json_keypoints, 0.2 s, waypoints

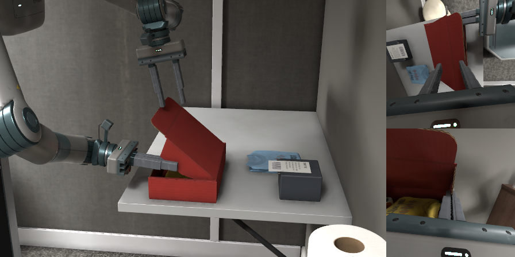R 554 -138 100, 99 -5 -10, -5 -100 -5, 2. L 529 -7 241, 20 0 -98, -98 1 -20, 48. Base. Camera 768 -1348 634, -13 94 -33, 99 13 0
{"right": {"points": [434.3, -132.6, 111.5, 554.2, -127.3, 100.2, 553.0, -149.4, 99.2]}, "left": {"points": [504.7, -6.9, 359.0, 495.6, -7.0, 234.5, 562.5, -7.5, 248.4]}, "base": [0.0, 0.0, 0.000]}

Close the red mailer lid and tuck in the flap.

{"right": {"points": [434.4, -132.5, 111.1, 554.4, -126.4, 100.2, 553.1, -150.3, 99.0]}, "left": {"points": [502.7, -6.8, 351.8, 494.5, -6.7, 227.3, 561.4, -7.3, 241.7]}, "base": [-0.2, 0.0, 0.000]}
